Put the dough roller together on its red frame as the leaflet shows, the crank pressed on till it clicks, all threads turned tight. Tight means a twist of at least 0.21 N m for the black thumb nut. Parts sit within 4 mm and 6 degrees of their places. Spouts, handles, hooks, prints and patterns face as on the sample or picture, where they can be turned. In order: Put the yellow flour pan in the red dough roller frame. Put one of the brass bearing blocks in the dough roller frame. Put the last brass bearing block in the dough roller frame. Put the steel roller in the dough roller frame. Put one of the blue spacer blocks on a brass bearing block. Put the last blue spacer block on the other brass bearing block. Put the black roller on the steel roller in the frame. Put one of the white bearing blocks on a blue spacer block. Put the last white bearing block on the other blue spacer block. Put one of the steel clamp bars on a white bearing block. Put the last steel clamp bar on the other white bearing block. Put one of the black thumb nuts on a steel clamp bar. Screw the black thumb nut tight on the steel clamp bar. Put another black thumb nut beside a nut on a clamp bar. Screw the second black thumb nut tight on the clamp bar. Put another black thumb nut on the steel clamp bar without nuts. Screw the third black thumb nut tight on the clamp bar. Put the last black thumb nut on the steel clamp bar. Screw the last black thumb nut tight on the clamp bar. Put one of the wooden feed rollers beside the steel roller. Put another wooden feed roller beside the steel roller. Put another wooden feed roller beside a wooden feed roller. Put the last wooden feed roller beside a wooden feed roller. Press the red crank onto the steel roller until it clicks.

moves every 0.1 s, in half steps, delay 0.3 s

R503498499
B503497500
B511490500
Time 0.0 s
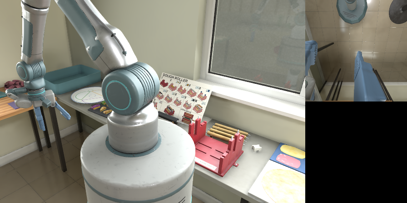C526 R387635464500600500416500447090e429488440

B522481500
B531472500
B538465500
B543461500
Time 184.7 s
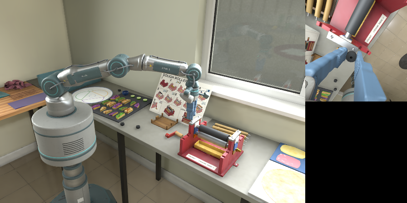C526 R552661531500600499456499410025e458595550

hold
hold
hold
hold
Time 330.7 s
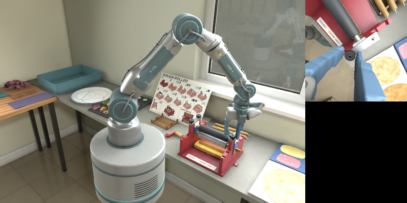C526 R602667496500600500600500506034e532537489

R484498509500382500500
R482498506500382500500
R481498501500382500500
R480496499500382502500
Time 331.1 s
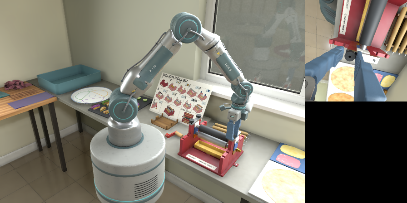C526 R600667500501600500558500581034e531536491

R482496495500382500500
R484498491500382500500
R483498489500382500500
R488498487500382500500
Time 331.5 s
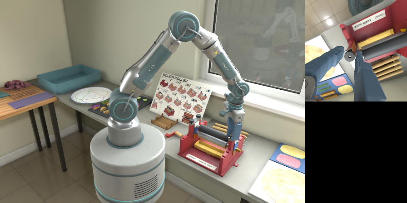C526 R596667500501600500473500596034e529535491

R491498484500382500500
R495498483500382500500
R499498482500382500500
R503498484498382500500
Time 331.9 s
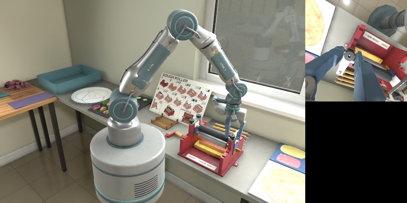C526 R594667498501600500408501539034e527533490

R508498488498384499500
R509496491500398500500
R508496497500420500481
R504498499500454500500
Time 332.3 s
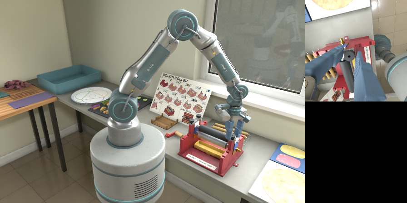C526 R594667494501600500412501453034e528533488

hold
hold
R495496498
hold
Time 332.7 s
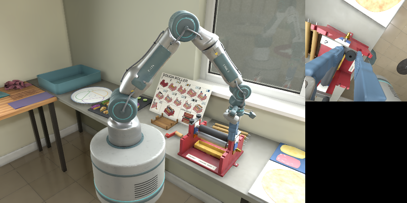C526 R596667493500600501453501412031e529534488

hold
hold
R492496502499532498500
R491496505499566498500
R490496506500590500500
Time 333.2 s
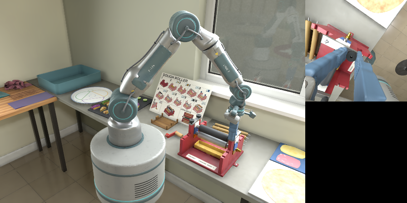C526 R596667493500600500454500411025e529534488

R489496509500606500500
R491496511500614500500
R494496512500616500500
R496496514500616500500
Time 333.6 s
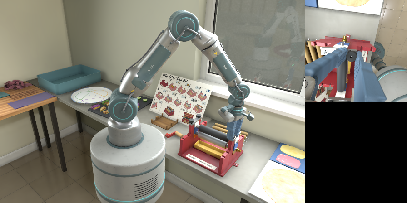C526 R595667494500600500416500446025e529534488

R498496512500614500500
R500496510500612500500
R504496509500614500500
R506496508500614500500
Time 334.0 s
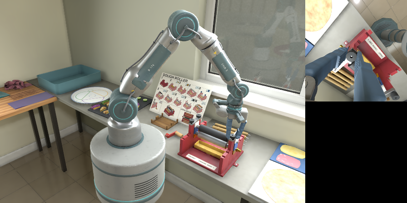C526 R595667497500600500404500529025e528534490

R506496505500614500500
R507496504500614500500
R508496501500614500500
R508496499500614500500
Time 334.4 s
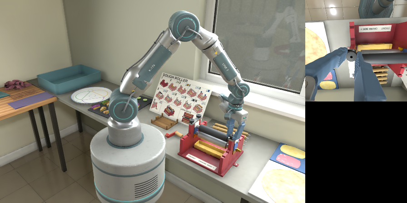C526 R596667499500600500459500591025e529535491

R508496495500612500500
R506496494500612500500
R505496492500614500500
R503496489500614500500
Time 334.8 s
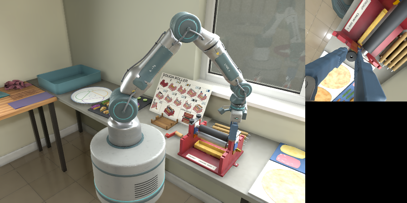C526 R599667499500600501542499591025e531536491

R501496488499610502500
R498496490499598502500
R496496491500580500500
R496496494500560500500
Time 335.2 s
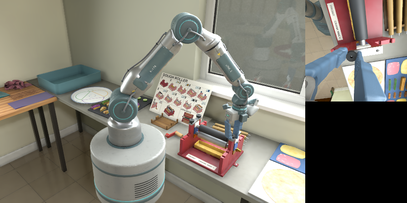C526 R601667497501600501596499528025e531536490

R495496495500546500500
R495496497498540500500
R494496495499538502500
R495496498501526502500
